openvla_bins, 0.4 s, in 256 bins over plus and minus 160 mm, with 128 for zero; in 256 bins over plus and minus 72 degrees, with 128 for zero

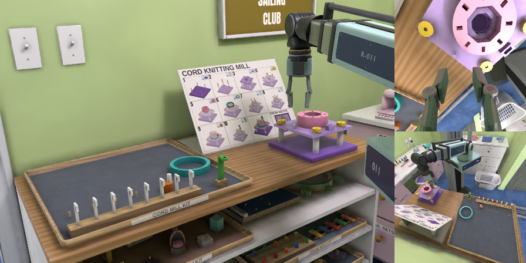R 309 -89 1148, 5 96 28, 95 4 -32, 36. Base. Camera 421, -5 -96 -28

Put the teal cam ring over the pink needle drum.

53 163 106 128 133 130 96 128 128 128
